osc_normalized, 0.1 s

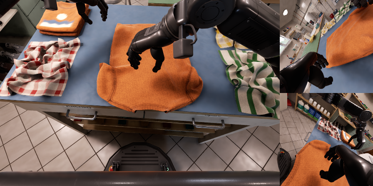R 373 -18 978, -1 -4 -100, 32 95 -4, 43, tips 15 18 124, 21 76 125, 3 76 125, -13 76 122, -28 78 109. L 625 173 966, 24 -4 -97, -31 94 -11, 39, tips 15 -20 124, 21 -74 125, 4 -74 125, -13 -75 122, -28 -76 110. Base. Head 0 56. Camera 112 0 1298, 47 0 -88, 0 -100 0

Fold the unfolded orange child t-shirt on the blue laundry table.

[-0.007, 0.119, -0.019, -0.008, 0.002, 0.049, 0.10, 0.000, 0.000, 0.000, 0.000, 0.000, 0.000, 0.000, 0.000, 0.000, 0.000, 0.000, 0.000, 0.000, 0.000, 0.000, 0.066, -0.041, -0.015, -0.003, -0.019, -0.044, 0.18, 0.000, 0.000, 0.000, 0.000, 0.000, 0.000, 0.000, 0.000, 0.000, 0.000, 0.000, 0.000, 0.000, 0.000, 0.000, 0.000, 0.000, 0.000, 0.000, 0.000]
